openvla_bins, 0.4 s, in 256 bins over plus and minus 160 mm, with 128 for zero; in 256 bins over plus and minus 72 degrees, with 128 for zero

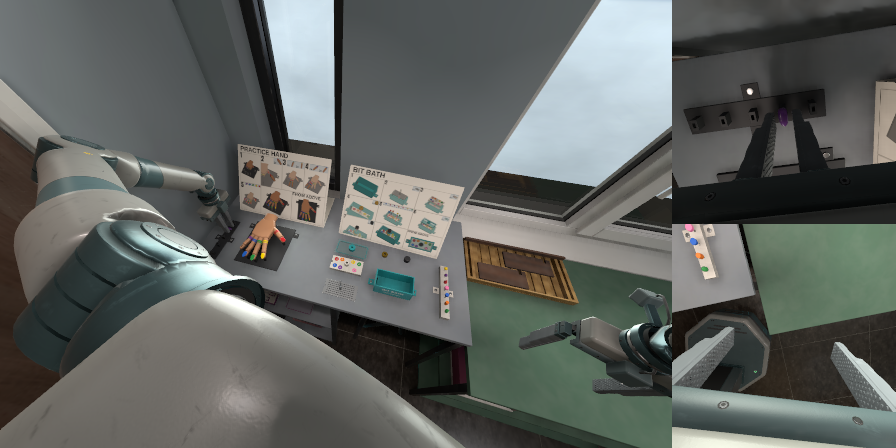R 489 303 487, 1 61 79, 82 45 -36, 128. L -468 13 976, 0 61 79, 26 -76 59, 22. Base. Head 35 52. Camera 815, 0 -61 -79

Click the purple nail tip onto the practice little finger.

128 128 128 128 128 128 255 128 128 129 128 128 128 44 128 128 128 128 128
